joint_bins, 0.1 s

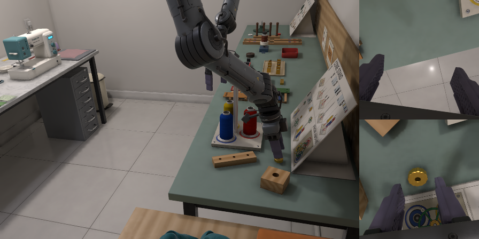R joints 20 21 -75 68 -14 -49 91, 368 -108 46, 27 -2 -96, 8 100 0, 44. L joints 34 54 -120 114 -15 -52 -87, 90 240 138, 0 0 -100, -44 -90 0, 94. Torso joints 776. Base. Camera 347 -1099 688, -28 84 -47, 96 28 -7

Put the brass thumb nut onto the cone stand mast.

129 126 123 121 135 132 125 119 128 128 128 128 128 128 128 255 128 128 128 128
